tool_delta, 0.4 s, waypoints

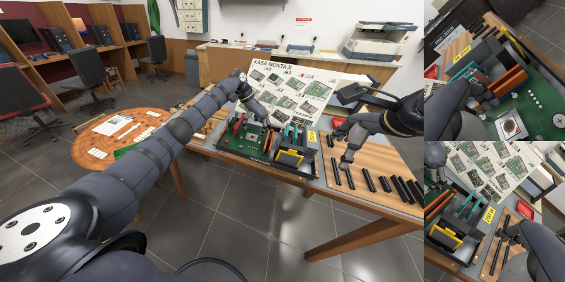R 332 266 254, 0 100 0, 44 0 90, 96, tips 15 -12 123, 21 106 124, 4 106 125, -13 107 122, -28 104 102. L 186 390 499, 0 100 0, -91 0 42, 56, tips 15 -12 125, 23 -82 126, 6 -83 125, -10 -40 66, -21 -39 59. Base. Camera 1262, 0 68 73, 100 0 0

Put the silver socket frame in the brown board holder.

R500500500t500500500 L500500532500500500501t500500500i501500500m500500500r500500500l500500499 B500500500
